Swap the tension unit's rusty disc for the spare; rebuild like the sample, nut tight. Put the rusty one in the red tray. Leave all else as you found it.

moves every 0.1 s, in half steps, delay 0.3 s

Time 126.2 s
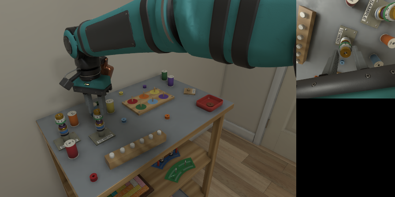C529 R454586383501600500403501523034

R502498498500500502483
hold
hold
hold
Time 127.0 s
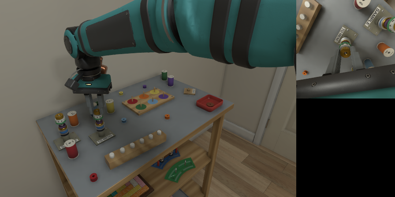C529 R454586383500600500400500510024

R502498500500618500500
R502498500500618500500
R502498500500620500500
R502498500500620500500
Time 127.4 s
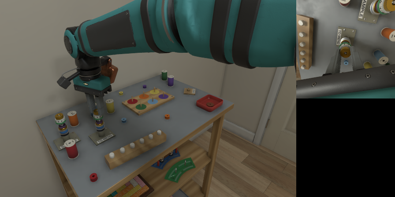C529 R454586383500600500416500555024

R502498500500612500500
R502498500500590500500
R502498500500568500500
R502498500500556500500
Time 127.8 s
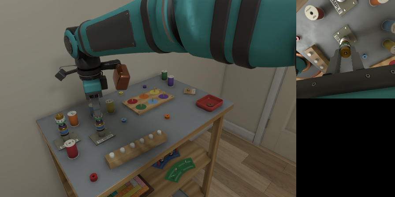C529 R454586383500600500479500598024

R502498500500554500500
R502498500500554500500
R502498500500548500500
R502498500500530500500
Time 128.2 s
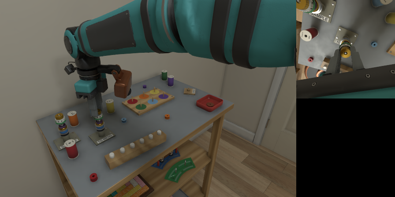C529 R454586383500600500529500596024

hold
hold
hold
R502498500502500500511
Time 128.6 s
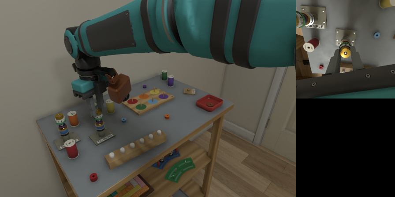C529 R454586383500600500556500583024

hold
hold
hold
R502498498500492500500
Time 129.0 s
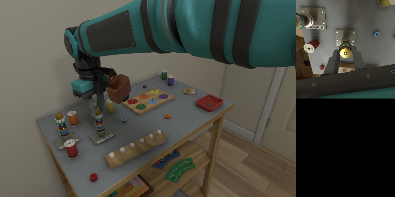C529 R454586383500600500557500582034

R502498498500464500500
R502498498500438500500
R500496500500424500500
R500496500500430500500
R500498500500456500500
